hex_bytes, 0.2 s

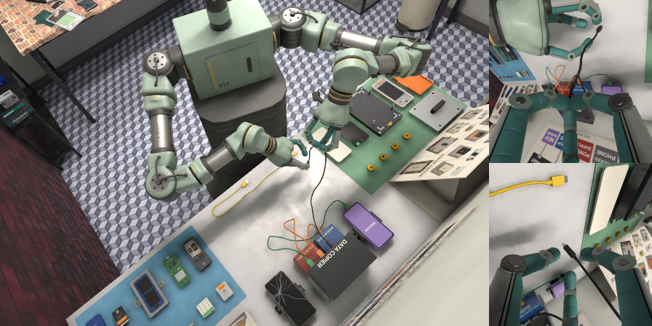R 71 983 534, 66 75 5, 75 -66 5, 32, tips 0 -24 147, 21 12 146, -21 12 146. L 114 836 495, -29 86 -41, 55 50 66, 0, tips 0 6 133, 7 -5 134, -7 -4 134. Base. Camera 1873, -11 87 48, 99 12 0

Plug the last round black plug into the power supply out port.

80584D87F800800800C57800800800800800800800800800800800800800800800FD2800800800800800800800800800800800800
